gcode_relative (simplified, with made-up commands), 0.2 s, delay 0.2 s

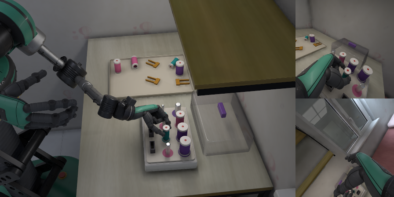R 466 -158 506, 51 84 -16, 84 -53 -10, 96, tips 15 -12 123, 21 106 124, 4 106 125, -13 107 122, -28 104 102. L 645 109 105, 71 -26 -65, -34 -94 0, 13, tips 17 -27 124, 15 -65 126, 7 -45 63, -10 -43 56, -22 -42 51. Base. Camera 790 -550 946, -21 67 -71, 96 27 -3

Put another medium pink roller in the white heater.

T2 G91 G1 X-1.0 Y9.7 Z21.0 A0.0 B0.0 C0.0 S27.5
T2 M100 (thumb) -1.4 7.2 0.0
T2 M100 (index) -0.1 -8.3 0.0
T2 M100 (middle) 0.0 0.1 6.0
T2 M100 (ring) 0.1 1.3 4.2
T2 M100 (little) 0.6 2.0 3.0
